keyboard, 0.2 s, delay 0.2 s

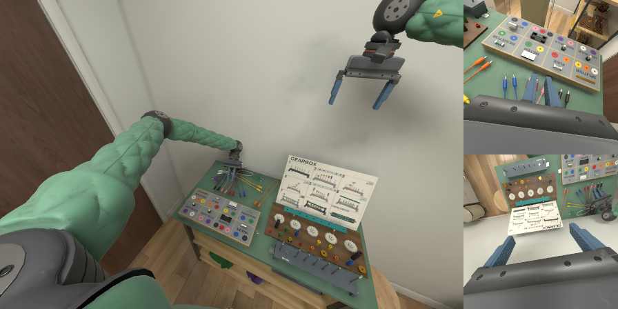R 377 178 473, 0 100 0, -93 0 36, 110. L -12 715 637, -17 62 -77, -98 1 22, 16. Camera 827, 0 63 78, 100 0 0

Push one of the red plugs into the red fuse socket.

L> f19 s1
